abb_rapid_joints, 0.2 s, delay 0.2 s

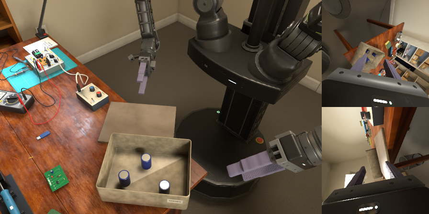R joints 65 46 9 132 85 62 -104, 425 -212 69, 76 63 -16, -12 -11 -99, 70. L joints 12 16 -22 97 44 56 0, 574 339 257, 51 -52 -68, 65 -28 71, 60. Torso joints 532. Camera 905 426 775, -47 -50 -72, -74 68 1
T_ROB_R: MoveAbsJ [64.9,45.7,9.0,132.4,84.5,62.0,-103.5], vmax, fine, tool0;
T_ROB_R: g_MoveTo 70.2;
T_ROB_L: MoveAbsJ [12.3,16.1,-21.7,96.9,44.0,56.5,0.3], vmax, fine, tool0;
T_ROB_L: g_MoveTo 60.0;
Set_torso [532.1];

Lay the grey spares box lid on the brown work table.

T_ROB_R: MoveAbsJ [62.7,31.7,10.1,138.4,86.0,58.0,-95.8], vmax, fine, tool0;
T_ROB_L: MoveAbsJ [12.3,16.1,-21.7,96.9,43.9,56.5,0.4], vmax, fine, tool0;
